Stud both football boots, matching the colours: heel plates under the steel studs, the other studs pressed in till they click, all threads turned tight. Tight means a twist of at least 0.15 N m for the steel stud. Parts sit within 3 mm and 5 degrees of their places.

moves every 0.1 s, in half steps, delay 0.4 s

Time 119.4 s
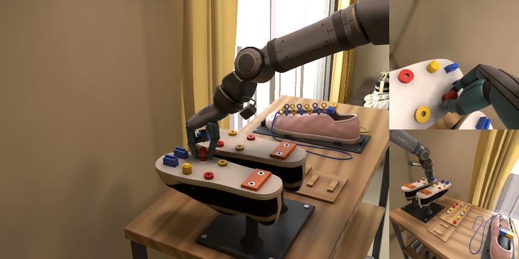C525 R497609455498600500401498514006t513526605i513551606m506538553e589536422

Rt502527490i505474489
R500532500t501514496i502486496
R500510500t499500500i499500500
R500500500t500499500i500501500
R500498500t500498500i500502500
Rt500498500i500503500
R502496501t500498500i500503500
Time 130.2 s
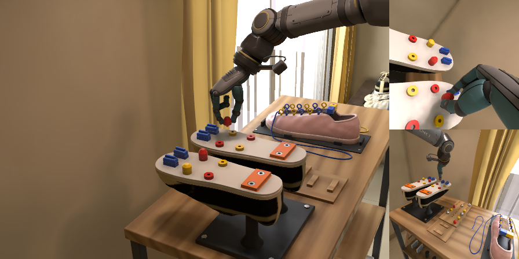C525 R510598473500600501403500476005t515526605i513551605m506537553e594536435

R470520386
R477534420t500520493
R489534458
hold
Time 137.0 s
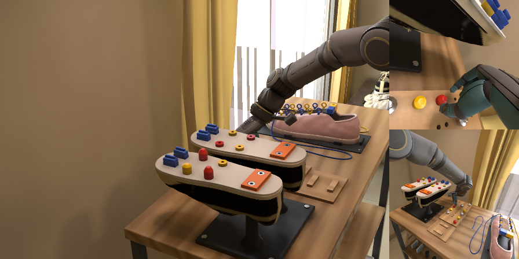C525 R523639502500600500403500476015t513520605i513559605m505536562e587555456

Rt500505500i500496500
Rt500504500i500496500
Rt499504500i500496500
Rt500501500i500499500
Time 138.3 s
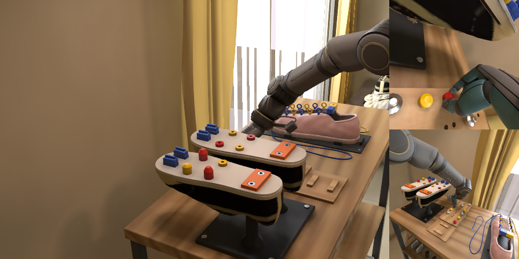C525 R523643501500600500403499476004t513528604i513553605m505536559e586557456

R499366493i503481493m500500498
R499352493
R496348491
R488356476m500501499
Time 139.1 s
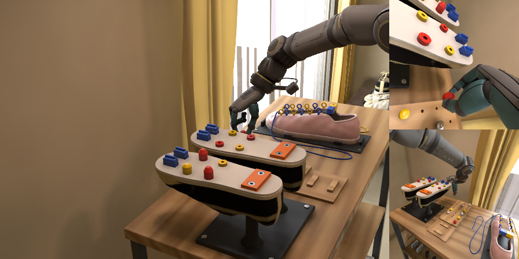C525 R522616500499600500403499476004t513528604i513553605m505537554e591545449

R431500375
R445520396
R461536425
R479532459
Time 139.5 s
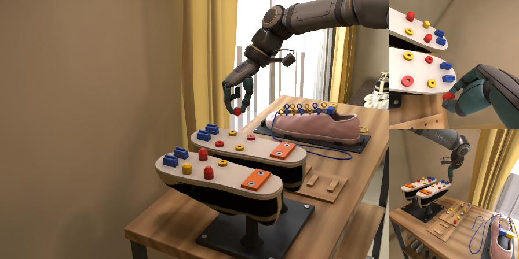C525 R517599490500600500403500476004t513528604i513553605m505537553e593539442

hold
R497508496
hold
hold
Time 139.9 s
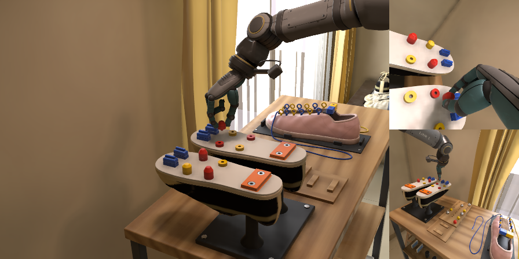C525 R508601473500600500403500476004t513528604i513553605m505537553e592537434

hold
R503504499
R504508497
R504512497
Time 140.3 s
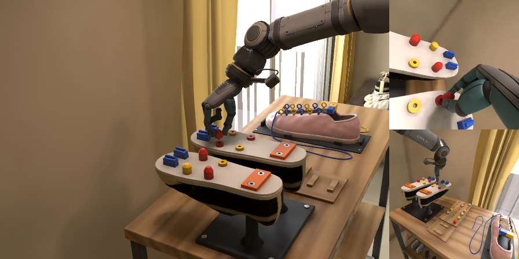C525 R506603470500600500403500476004t513528604i513553605m505537553e591537434

R501512498
R500512500
R499510502
R501508503
hold
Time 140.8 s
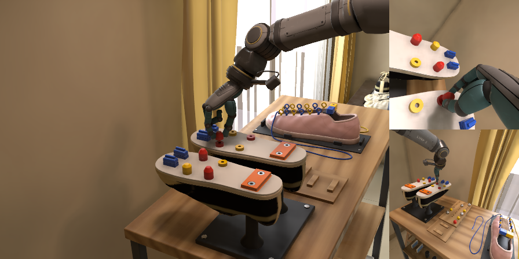C525 R507604470500600500403500476004t513528604i513553605m505537553e591537433

hold
hold
R502504501t502523491i504477490
R502508501t505535481i508465480
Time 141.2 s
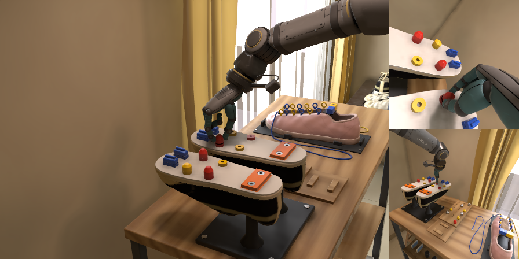C525 R507606470500600500403500476004t513528604i513553605m505537553e591537434

R502512501t506539475i509461474
R502518501t507540474i507460472
R504522502
R504528502
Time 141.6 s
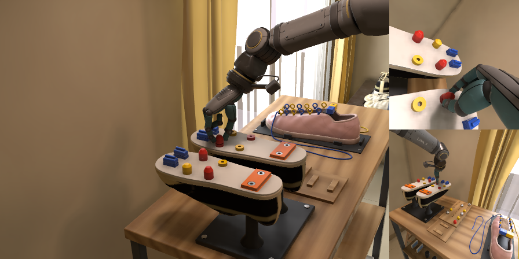C525 R507607470499600500403499476004t513529604i514553605m505537553e591537434

R504532502i509460472
R504536502
R504536502
R501534503i509459474m500500499
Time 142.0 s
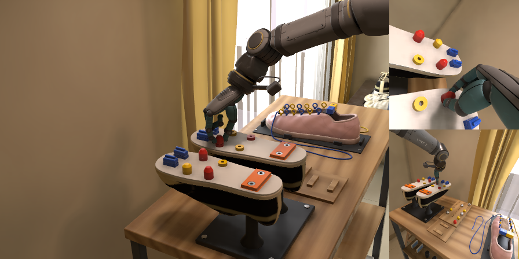C525 R507607470499600500403499476003t512530603i513554605m505537553e591537434

hold
hold
hold
R497516501t503521490i504476491
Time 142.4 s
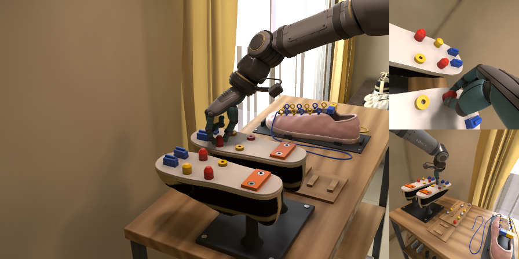C525 R508608470498600500403498476002t512532603i513556604m505537553e591537434

R495502502t500501500i500499500
R495498502t500499500i500501500
R496498500t500499500i499502500
R497492501t500500499i500502500
R499482502t500499499i500503500
R504460514t500500499i500502500
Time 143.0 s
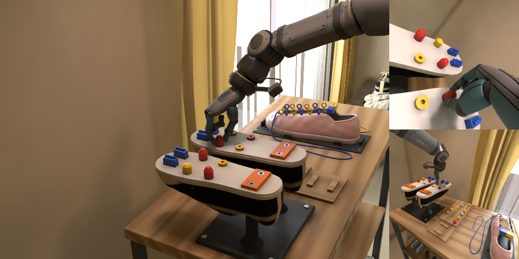C525 R507607470498600500403498476003t512531603i514556605m505537552e591537434

R515442531i500499500
R536446564t500498500m500500502
R556464595t500494501m500500505
R568484620t501493502m500500506
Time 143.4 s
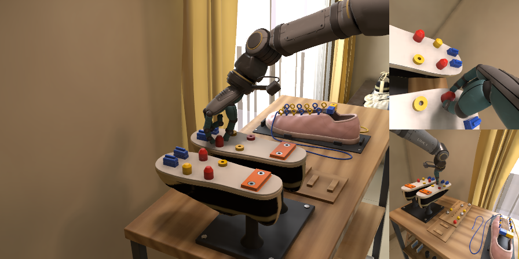C525 R507607470500600500403500476008t512527603i513558605m505537552e591537434

R574496630i500500501m500500505
R573510632i500501501m500500503
R571528626m500500502e496540563
R562562610t500499500m500500502
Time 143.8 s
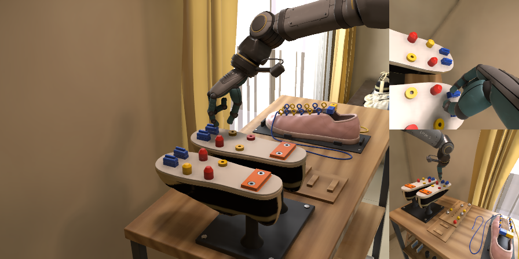C525 R511599477499600500403499476009t512526603i513558605m505537554e593536436

R551592591m500500502
R540618573m500500502
R535630566
R532634560m500500501
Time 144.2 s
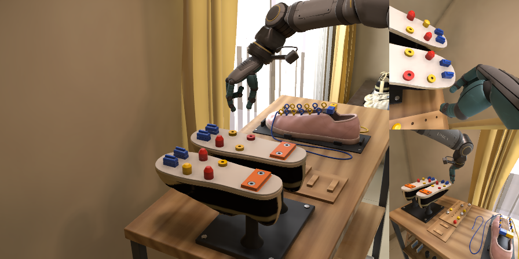C525 R522600498500600500403499476015t513521604i513559606m505537559e594541446

R528632554m500500501
R521618541
R514598525
R507564513
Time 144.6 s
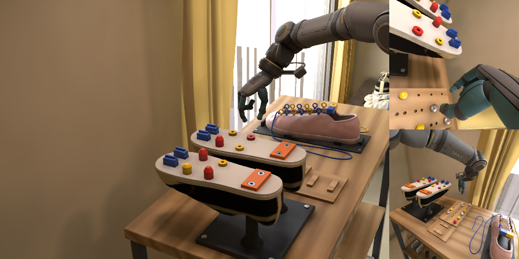C525 R529615511500600499403500476015t513520604i513559606m505537561e592549455

R504534505
hold
hold
hold
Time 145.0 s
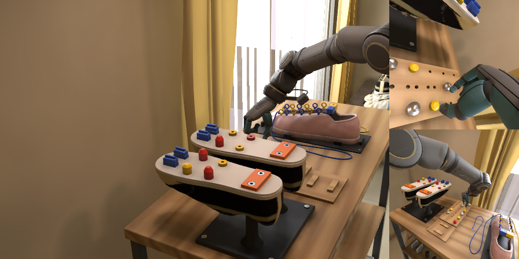C525 R533635518500600499403499476015t513520604i513559606m505537562e592560463

hold
hold
hold
hold
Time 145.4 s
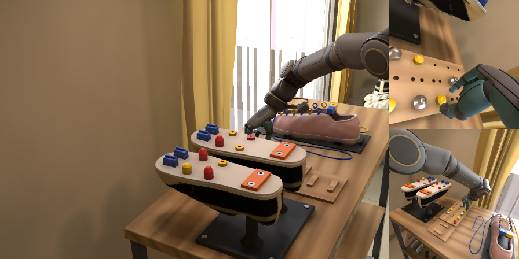C525 R533639519500600500403499476015t513520604i513559606m505537562e591562464

hold
R502508496501500498500
R503516495
R503524495
R501524498t500502500i500497500
R500518500t500504500i500494500
R500512500t500504500
Rt500504500i500494500
Rt500504500i500494500
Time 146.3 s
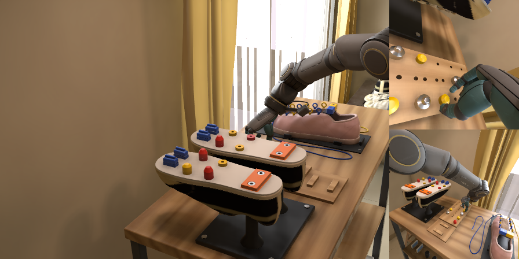C525 R534641518500600500403500476015t513520604i513559606m505537562e591562464

Rt500501500i500497500
Rt500506498i501492497
R500500500t501513496i502485494m500500497
Rt502519493i504480491
